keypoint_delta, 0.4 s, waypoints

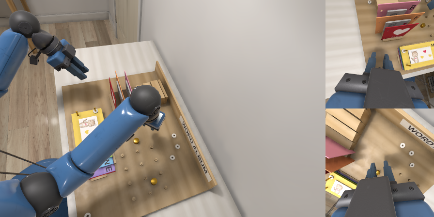R 39 597 338, 11 96 25, 90 1 -44, 24. L -223 568 521, 58 82 0, 0 0 -100, 24. Base. Camera 692, 12 82 56, 99 -14 0

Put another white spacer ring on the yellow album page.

R607545500496497506499496515 L500500500 B500500500
